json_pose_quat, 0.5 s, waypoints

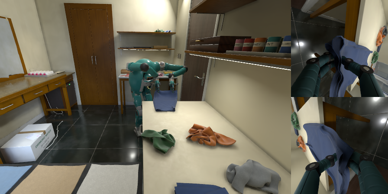R 421 -12 841, 67 -22 -70, -67 21 -71, 0, tips 0 -8 143, 12 9 145, -12 9 145. L 492 151 837, 64 -29 -71, 64 -30 71, 0, tips 0 8 143, 12 -9 145, -12 -9 145. Base. Camera 1688 -820 1347, -83 42 -36, 44 90 1
{"right": {"position": [0.421, -0.012, 0.841], "rotation": [0.224, -0.544, 0.745, -0.314], "gripper": 0.000, "thumb": [0.000, -0.008, 0.143], "index": [0.012, 0.009, 0.145], "middle": [-0.012, 0.009, 0.145]}, "left": {"position": [0.492, 0.151, 0.837], "rotation": [0.322, 0.778, 0.498, 0.209], "gripper": 0.000, "thumb": [0.000, 0.008, 0.143], "index": [0.012, -0.009, 0.145], "middle": [-0.012, -0.009, 0.145]}, "base": [0.000, 0.000, 0.000]}

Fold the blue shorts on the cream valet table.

{"right": {"position": [0.405, -0.005, 0.844], "rotation": [0.203, -0.545, 0.759, -0.292], "thumb": [0.000, -0.001, 0.140], "index": [0.012, 0.003, 0.142], "middle": [-0.012, 0.003, 0.143]}, "left": {"position": [0.477, 0.158, 0.841], "rotation": [0.296, 0.789, 0.503, 0.192], "thumb": [0.000, -0.014, 0.130], "index": [0.012, 0.009, 0.136], "middle": [-0.012, 0.009, 0.136]}}
